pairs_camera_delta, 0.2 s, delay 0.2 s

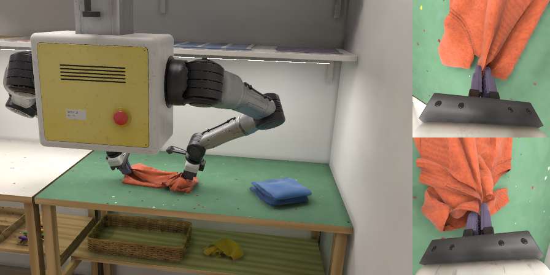R -70 152 1667, -22 70 67, 14 -66 74, 4. L -329 134 1702, 29 74 61, -14 66 -73, 4. Base. Camera 1456, 3 -96 -29

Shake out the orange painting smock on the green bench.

R: position x=+0 y=+0 z=+0 rotation rx=-0.1 ry=+0.1 rz=-0.1 grip=+22 | L: position x=+0 y=+0 z=+0 rotation rx=-0.1 ry=+0.0 rz=+0.0 grip=-4 | base forward=+0 left=+0 turn_left=+0.0
